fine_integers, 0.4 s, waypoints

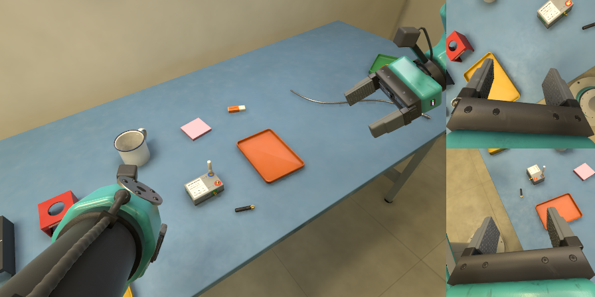R 514 -181 276, 38 74 -55, 91 -40 10, 76. L 616 261 190, 61 -32 -73, -71 -63 -32, 78. Camera 343 240 599, 58 -36 -73, -58 -81 -6
51421,-18053,27642,-20014,-13905,-11525,7603,61603,26143,18960,-25832,13583,-11560,7800

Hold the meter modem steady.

55776,-13614,25504,-18517,-16989,-9816,6803,67272,21038,15699,-26642,18282,-11324,7800
